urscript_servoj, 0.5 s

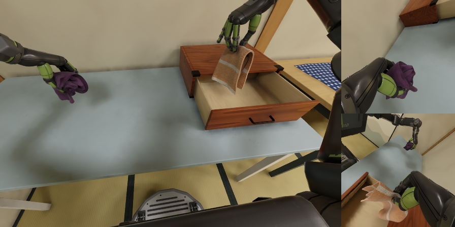R joints 116 43 -89 52 132 -105 -66, 509 -291 296, -1 0 -100, 0 100 0, 4, tips 15 27 124, 21 46 124, 4 47 126, -12 47 122, -27 88 110. L joints 85 62 -57 96 89 -82 3, 512 301 202, 0 0 -100, -86 51 0, 37, tips 20 -20 125, 21 -72 125, 4 -72 125, -13 -72 122, -27 -74 109. Torso joints 259. Base. Head -8 49. Camera 99 -11 465, 65 -9 -76, -14 -99 0
servoj([2.0179, 0.7469, -1.5608, 0.9024, 2.2993, -1.8357, -1.1605]) # right
rq_move(244) # right
set_thumb([0.015, 0.027, 0.124]) # right
set_index([0.021, 0.046, 0.124]) # right
set_middle([0.004, 0.047, 0.126]) # right
set_ring([-0.012, 0.047, 0.122]) # right
set_little([-0.027, 0.088, 0.110]) # right
servoj([1.4865, 1.0831, -0.9873, 1.6761, 1.5520, -1.4361, 0.0442]) # left
rq_move(158) # left
set_thumb([0.020, -0.020, 0.125]) # left
set_index([0.021, -0.072, 0.125]) # left
set_middle([0.004, -0.072, 0.125]) # left
set_ring([-0.013, -0.072, 0.122]) # left
set_little([-0.027, -0.074, 0.109]) # left
set_torso([0.259])
set_base([0.000, 0.000, 0.0000])
set_head([-0.1398, 0.8561])

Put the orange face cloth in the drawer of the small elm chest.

servoj([2.0183, 0.7455, -1.5612, 0.9016, 2.2987, -1.8357, -1.1600]) # right
rq_move(255) # right
set_thumb([0.020, 0.068, 0.106]) # right
set_index([0.018, 0.026, 0.113]) # right
set_middle([0.005, 0.035, 0.119]) # right
servoj([1.4864, 1.0831, -0.9873, 1.6748, 1.5524, -1.4358, 0.0430]) # left
rq_move(163) # left
set_thumb([0.020, -0.021, 0.124]) # left
set_middle([0.004, -0.071, 0.125]) # left
set_base([0.000, -0.013, 0.0000])
